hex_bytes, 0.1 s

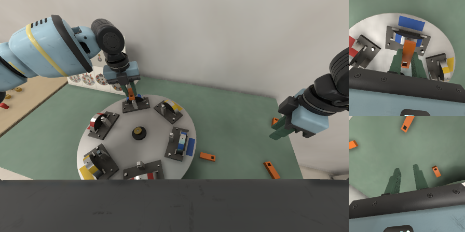R 311 314 170, 0 100 0, -57 0 -82, 29. L -182 340 367, 0 100 2, 96 0 26, 21. Base. Head 0 54. Camera 1315, 0 81 59, 100 0 0

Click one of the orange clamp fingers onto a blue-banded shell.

800800800800800800BCF80080381E800800800FFF800800800800800
